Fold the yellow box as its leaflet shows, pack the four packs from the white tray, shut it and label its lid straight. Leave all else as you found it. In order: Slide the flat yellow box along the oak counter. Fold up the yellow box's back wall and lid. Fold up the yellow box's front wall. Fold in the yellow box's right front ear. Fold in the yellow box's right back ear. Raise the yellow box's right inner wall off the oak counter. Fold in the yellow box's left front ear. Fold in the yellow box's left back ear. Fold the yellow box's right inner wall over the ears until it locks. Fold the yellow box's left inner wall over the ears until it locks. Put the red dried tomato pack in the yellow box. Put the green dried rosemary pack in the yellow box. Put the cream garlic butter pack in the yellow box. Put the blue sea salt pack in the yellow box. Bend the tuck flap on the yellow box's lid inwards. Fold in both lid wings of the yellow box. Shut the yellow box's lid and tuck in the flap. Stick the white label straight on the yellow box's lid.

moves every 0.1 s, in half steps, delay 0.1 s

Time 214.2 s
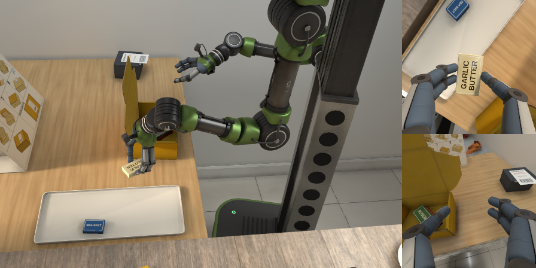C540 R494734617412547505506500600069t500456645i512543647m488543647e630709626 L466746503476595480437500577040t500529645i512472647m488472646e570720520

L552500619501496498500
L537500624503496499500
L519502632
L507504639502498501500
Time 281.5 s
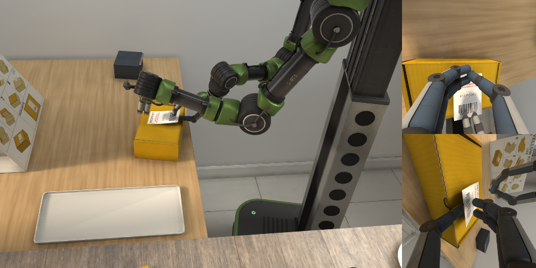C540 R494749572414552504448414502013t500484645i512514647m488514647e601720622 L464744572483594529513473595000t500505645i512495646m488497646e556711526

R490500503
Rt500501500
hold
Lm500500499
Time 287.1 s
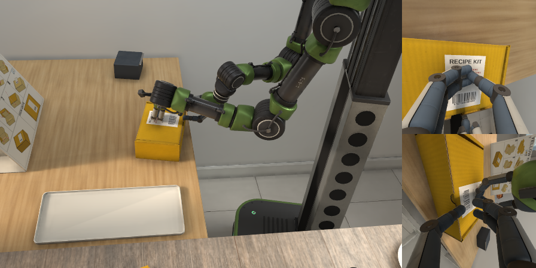C540 R501749572414552503448414502012t500485645i512514647m488514647e604720625 L476753575482594530514472595000t500504644i512497645m488500643e567715525

hold
hold
hold
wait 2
R516494519497502503500t500491500i500509500m500509500 L507514498
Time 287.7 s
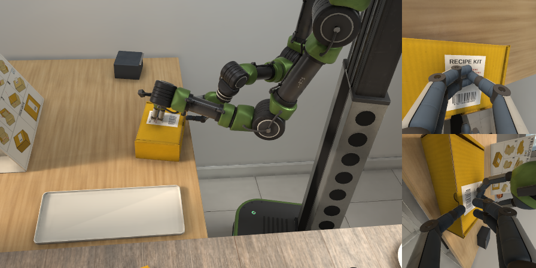C540 R503748572414552503448414502012t500485645i512514647m488514647e606720626 L476753575482594530514472595000t500504644i512497645m488500643e567715526

R533490537495504507500t500486500i500514500m500514500 L511512500
R547486551493504508500i500512500m500512500 L515510500
R551484555493506508500 L522510500
R551482555493506508500 L527510498
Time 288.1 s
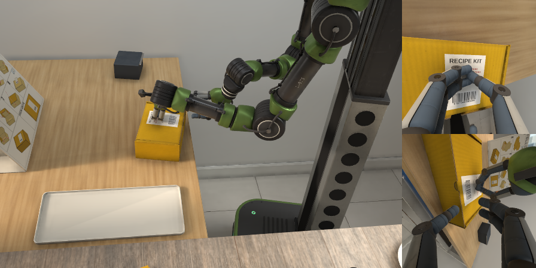C540 R507747577413549503451413505035t500473645i512525647m488525647e612720631 L476753575482594530513472595000t500504644i512497645m488500643e568716525

R547482555493506508500 L529510497
R540480557491506507500 L529510497
R535480559487504506500 L529508498
R530478561483504504500 L527508498
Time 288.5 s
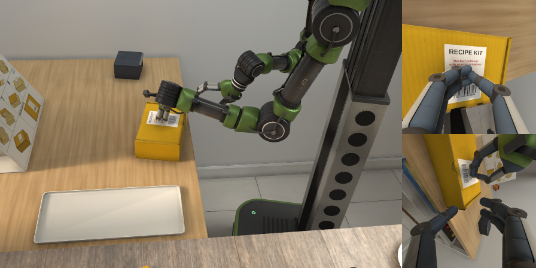C540 R516743588411546504455411512040t500471645i512528647m488528647e623719640 L480753575482594530513472595000t500504644i512497645m488500644e572717525

R524478563481504503500 L527508498
R520476564480506503500 L527508496
R517476560480506503500 L527508496
R515478553482504502500 L527508496
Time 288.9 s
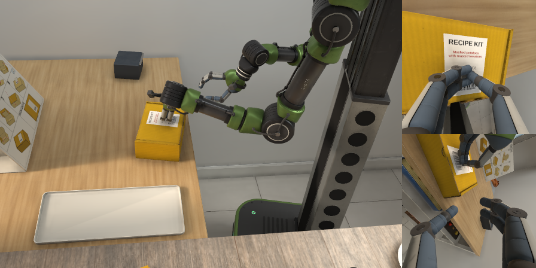C540 R520739599410544501457413523040t500471645i512528647m488528647e635716644 L484753575482594530513473595000t500504644i512497645m488500644e575718524

R512482546485504500500 L527508498
R508486535488502502500 L527508498
R505490526491502501500 L525508497
R505494515
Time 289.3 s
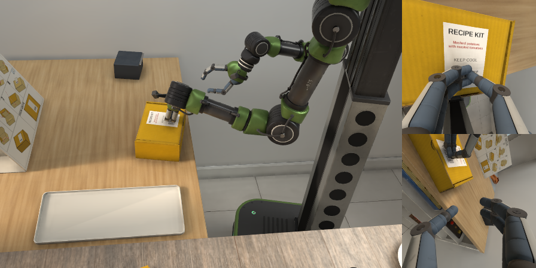C540 R522737607410544498458415532040t500471645i512528647m488528647e644713642 L488754574482594530513473595000t500504644i512497645m488500644e579718524

R503496508 L512508498
hold
hold
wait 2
R503500499
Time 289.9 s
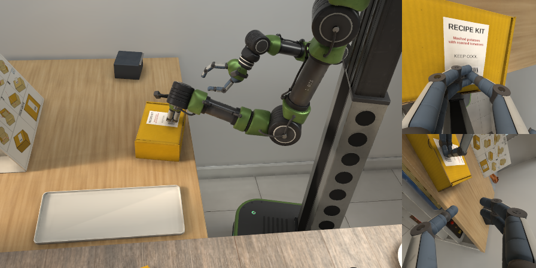C540 R522736608410544498458416533040t500471645i512528647m488528647e646713641 L489754574482594530513473595000t500504644i512497645m488500644e581719523

hold
R503500497
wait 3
L504484500
L503462497t500493497m500502500
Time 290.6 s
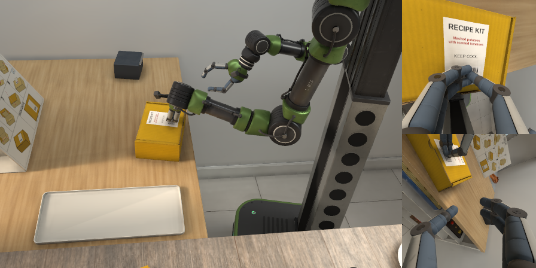C540 R522736608410544498458416533040t500471645i512528647m488528647e646713641 L489754574482594530513473595000t500504644i512497645m488500644e580719523

L501442487499500502500t500501499i500497500m500496501
L498436471499500504500t500515501i500485501m500483502
L499440448497500507500t500524501i500481501m500475502
L498444428496498511500t500522501i500480501m500478501
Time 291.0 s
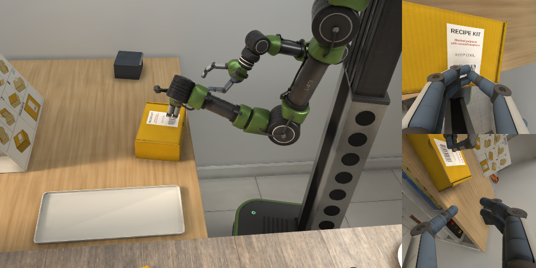C540 R522736608410544498458416533040t500471645i512528647m488528647e646713641 L489746572482594529514473595000t500507644i512492645m488494645e580719523

L500448414495498513500
L498450409495498513500t500505500m500494500
L496452406495498513500i500497500
L496452406493498512500
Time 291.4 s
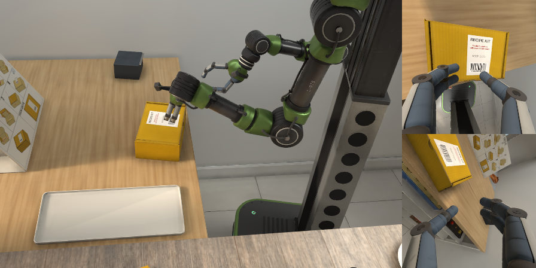C540 R522736608410544498458416533040t500471645i512528647m488528647e646713641 L489736558475593527514477596038t500529645i512473646m488473646e581719521

L496452406493498512500
R502500501 L498452407493498512500
L498452407495498513500
L499454411495498513500
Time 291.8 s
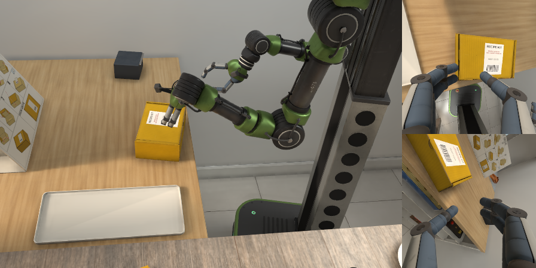C540 R522736608410544498458416533040t500471645i512528647m488528647e646713641 L487728541467592523515481597040t500529645i512472647m488472647e580719518

L499466437
hold
hold
hold
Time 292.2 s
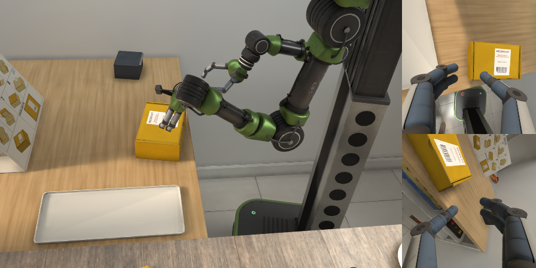C540 R522736608410544498458416533040t500471645i512528647m488528647e646713641 L487722529462590521515484597040t500529645i512472647m488472647e578718516

hold
hold
L501514535501500496500t500496500i500504500m500504500
L499530568503502493500t500495500i500505500m500505500
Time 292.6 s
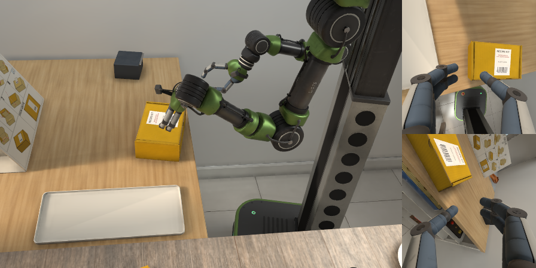C540 R522736608410544498458416533040t500471645i512528647m488528647e646713641 L487722529462590521515484598040t500529645i512472647m488472647e578718516

L498542596504502489500t500495500i500505500m500505500
L498544603505502487500t500495500i500505500m500505500
L498544603505502487500t500495500i500505500m500505500
L499544601504502489500t500495500i500505500m500505500
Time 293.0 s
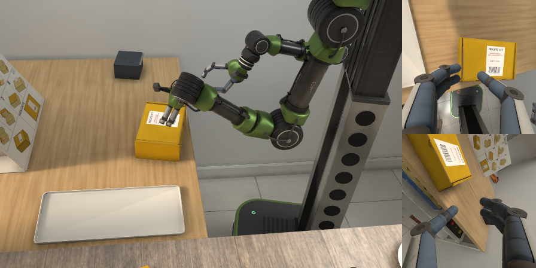C540 R522736608410544498458416533040t500471645i512528647m488528647e646713641 L486728543468592523515481597028t500523645i512478646m488478647e579718519

L499544601504502489500t500495500i500505500m500505500
L498544598504502489500t500495500i500505500m500505500
L497544600507502488500t500495500i500505500m500505500
L498544598507502488500t500495500i500505500m500505500
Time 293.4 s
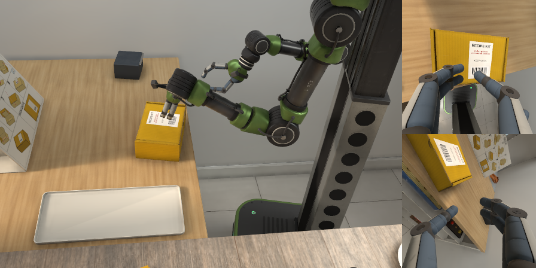C540 R522736608410544498458416533040t500471645i512528647m488528647e646713641 L486736561475593525514478596016t500517645i512484647m488483647e577718522

L498544587506502490500t500495500i500505500m500505500
L500546571503500493500t500495500i500505500m500505500
L499546545501500496500t500495500i500505500m500505500
L502544522503500499500t500495500i500505500m500505500
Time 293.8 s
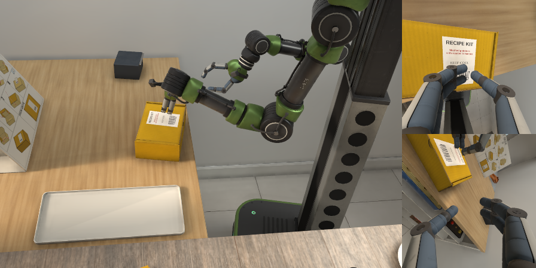C540 R522736608410544498458416533040t500471645i512528647m488528647e646713641 L485745577482594528514474596005t500511645i512489647m488489647e574717525

L502536507t500496500i500505500m500505500
L503528499t500497499i500502499m500503499
L501520498t500494497i500505498m500505498
L501516498500500500500t500491496i500507497m500507497
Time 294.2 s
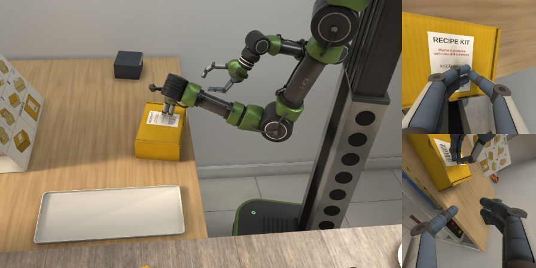C540 R522736608410544498458416533040t500471645i512528647m488528647e646713641 L485752580483594529514473595000t500506645i512494647m488494647e575717526

L503512499
L502512501t500499500i500501500m500500501
L499510502t500499500
L493510502t500497499i500502499m500500501
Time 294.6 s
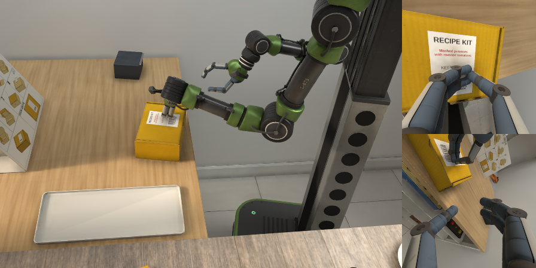C540 R522736608410544498458416533040t500471645i512528647m488528647e646713641 L485753580483594529514473595000t500504644i512496646m488498644e575717526

L486510503t500494497i500505498m500502500
L479508505t500493497m500503500
L477508504i500505498m500502500
L475508503t500493497
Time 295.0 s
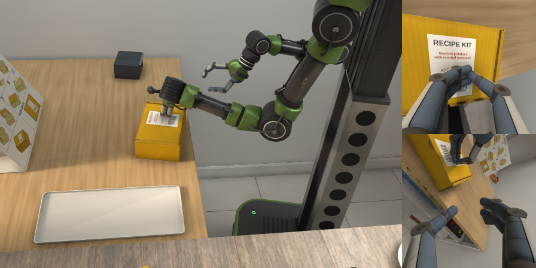C540 R522736608410544498458416533040t500471645i512528647m488528647e646713641 L483753580483594529514473595000t500505645i512497646m488500644e573717526

L476508501
L476508501
L476508501
L476508501
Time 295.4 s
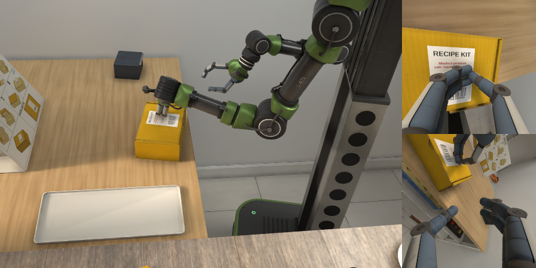C540 R522736608410544498458416533040t500471645i512528647m488528647e646713641 L479753581483594530514473595000t500505645i512497646m488500644e569716527

L476508501
L476508501
L474508500
L474508500
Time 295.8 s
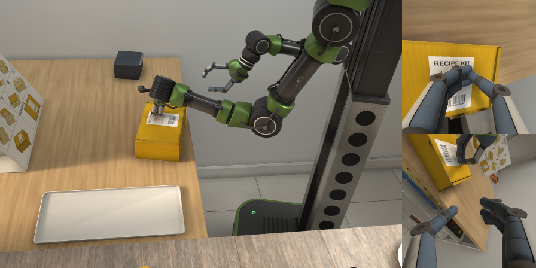C540 R522736608410544498458416533040t500471645i512528647m488528647e646713641 L475753581483594530514473595000t500505645i512497646m488500644e565714528

L474508500
L476508501
L476508501
L478508502
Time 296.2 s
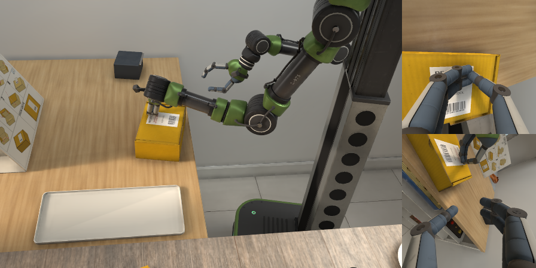C540 R522736608410544498458416533040t500471645i512528647m488528647e646713641 L471753582483594530514472595000t500505645i512497646m488500644e561713528

L483508500
hold
hold
hold
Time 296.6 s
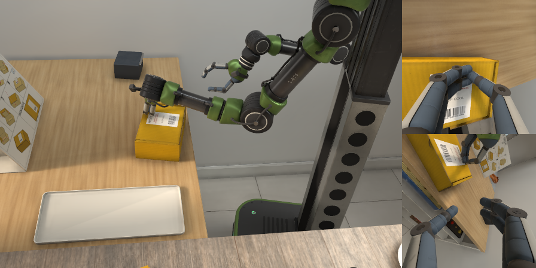C540 R522736608410544498458416533040t500471645i512528647m488528647e646713641 L468753582483594530514472595000t500505645i512497646m488500644e558712529

hold
L499484497
L498460493i500503498
L504440480499500504500t500502499i500496500m500494501
L514436460498500506500t500518501i500481501m500481501
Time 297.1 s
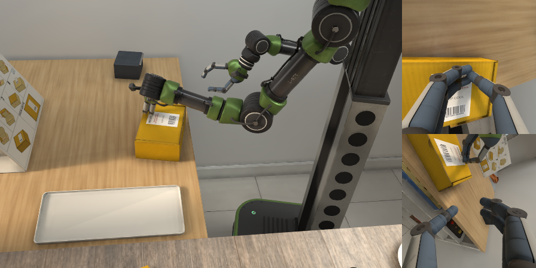C540 R522736608410544498458416533040t500471645i512528647m488528647e646713641 L467751582483594529514473595000t500504644i512497646m488498645e558712529

L526440435496498509500t500527501i500479501m500473501
L531446416496498511500t500525501i500475501m500475501
L534450404495498513500t500515500i500484500
L534454399496498511500
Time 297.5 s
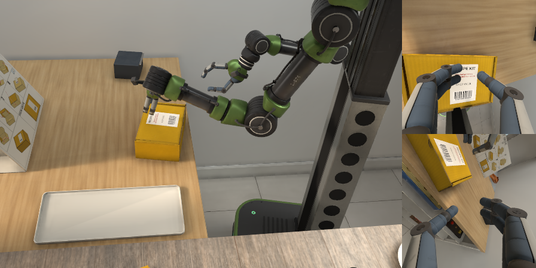C540 R522736608410544498458416533040t500471645i512528647m488528647e646713641 L470740572478594527514475596035t500527646i512476647m488474647e563714526

L534454399496498511500
L533454401495498513500
L533454401495498513500
L533454401493498512500
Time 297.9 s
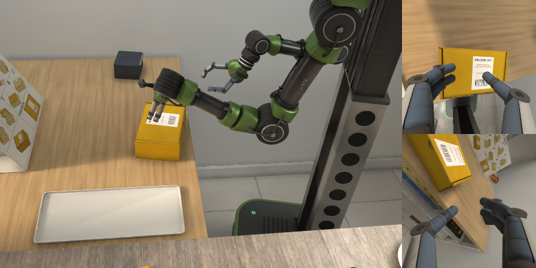C540 R522736608410544498458416533040t500471645i512528647m488528647e646713641 L476732554471592525515479597049t500534645i512467647m488467647e570716521

L534452399493498512500
L532456407494498510500
L523470436
L513486468499500504500
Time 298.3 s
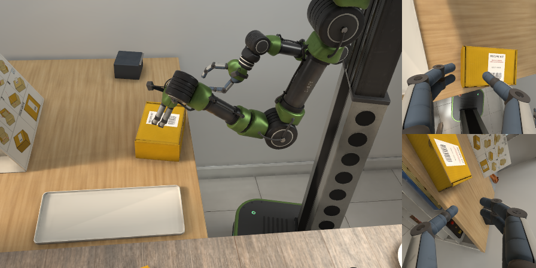C540 R522736608410544498458416533040t500471645i512528647m488528647e646713641 L481724536463590521515483597049t500534645i512467647m488467647e574717517

hold
hold
L502498501
hold
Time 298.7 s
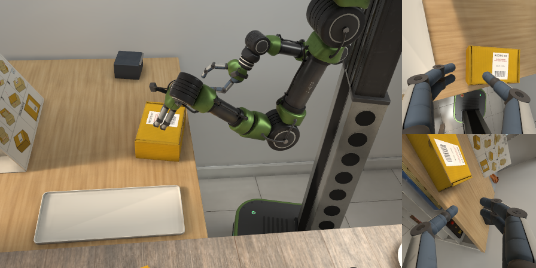C540 R522736608410544498458416533040t500471645i512528647m488528647e646713641 L482722532462590521515484598049t500534645i512467647m488467647e575718516

hold
hold
hold
hold
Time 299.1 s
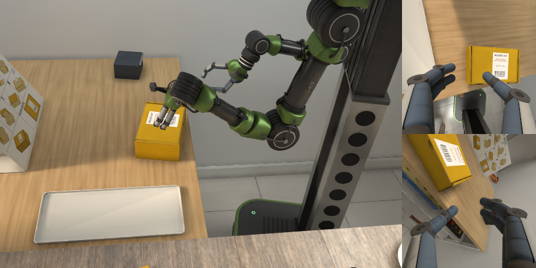C540 R522736608410544498458416533040t500471645i512528647m488528647e646713641 L482722532462590521515484598049t500534645i512467647m488467647e575718516

hold
hold
hold
hold
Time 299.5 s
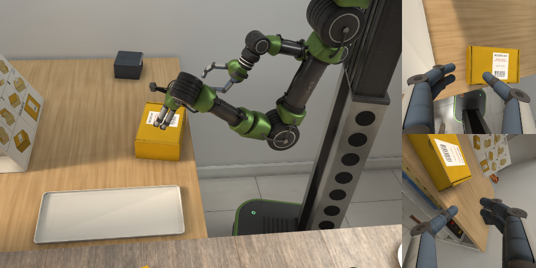C540 R522736608410544498458416533040t500471645i512528647m488528647e646713641 L482722532462590521515484598049t500534645i512467647m488467647e575718516

done
